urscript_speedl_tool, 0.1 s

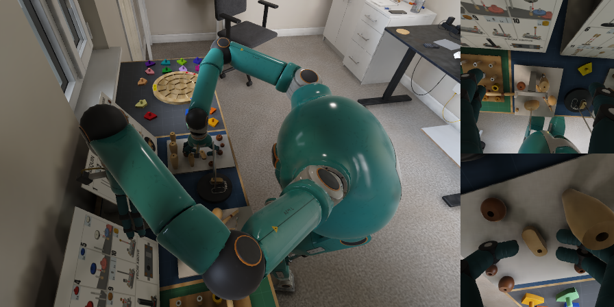R -83 799 726, 1 98 21, -100 1 3, 41, tips 0 -29 129, 12 29 131, -12 29 130. L -196 533 330, 0 100 0, -22 0 98, 126, tips 0 75 145, 12 -74 147, -12 -74 147. Base. Camera 822, 3 73 68, 100 -4 0

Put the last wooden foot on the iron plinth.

speedl(in_tool([0.004, 0.000, 0.018, 0.00, 0.00, 0.00]), a=5) # right
rq_move(173) # right
set_thumb([0.000, 0.000, 0.000]) # right
set_index([0.000, 0.000, 0.000]) # right
set_middle([0.000, 0.000, 0.000]) # right
speedl(in_tool([0.000, 0.000, 0.000, 0.00, 0.00, 0.00]), a=5) # left
rq_move(0) # left
set_thumb([0.000, 0.000, 0.000]) # left
set_index([0.000, 0.000, 0.000]) # left
set_middle([0.000, 0.000, 0.000]) # left
set_base([0.000, 0.000, 0.00])
